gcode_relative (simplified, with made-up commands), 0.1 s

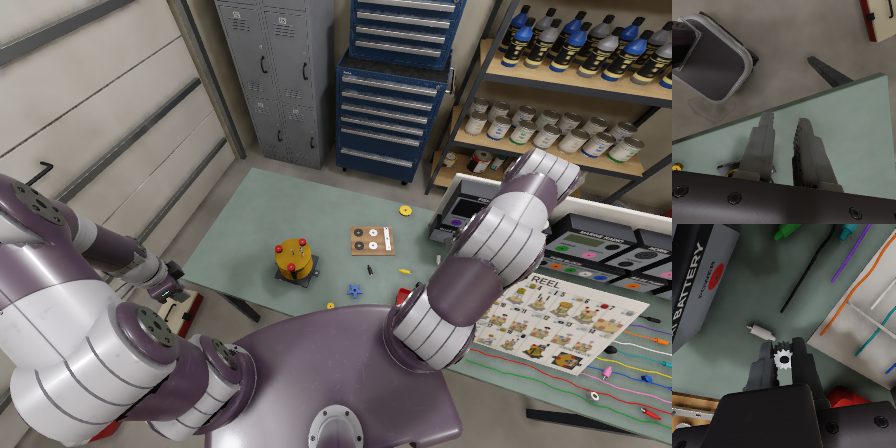R 294 -514 107, 1 -2 -100, -98 -21 -1, 18. L 304 339 241, 0 1 -100, 87 50 1, 22. Base. Camera 8 -17 903, 53 -12 -84, -22 -98 0

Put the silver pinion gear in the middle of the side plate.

T1 G91 G1 X6.2 Y27.1 Z6.9 A0.1 B0.1 C-0.3 S0.4
T2 G91 G1 X0.3 Y0.4 Z-0.2
